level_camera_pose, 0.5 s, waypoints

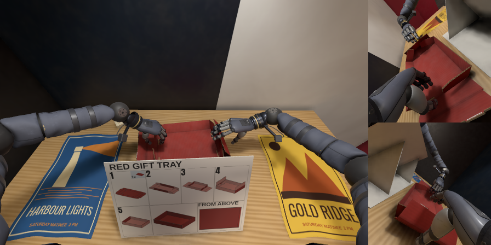R 184 553 379, -51 86 -7, -85 -51 -11, 96, tips 15 -12 123, 21 106 124, 4 106 126, -13 107 121, -28 104 102. L -134 574 382, 0 100 0, -99 0 -13, 36, tips 15 -21 124, 22 -72 125, 4 -72 125, -13 -73 121, -28 -75 109. Base. Head 0 49. Camera 1440, 0 75 66, 100 0 0
R546638345449586493415449489096t500500500i500500500m500500500r500500500l500500500 L466644345500600500401500487036t500500500i500500500m500500500r500500500l500500500 B500500500 E500500

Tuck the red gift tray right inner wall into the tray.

R546640345443582493419443490096 L465642356500600500401500487036 E500501
